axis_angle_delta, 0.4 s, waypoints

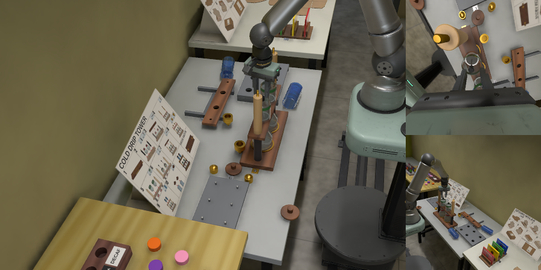R 439 126 271, 0 0 -100, 97 -25 0, 30. Camera 178 1348 1217, 28 -69 -67, -95 -30 -8

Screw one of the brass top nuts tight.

position: 5.5 -5.3 0.7; rotation: 0.01 0.19 -0.98 0.4
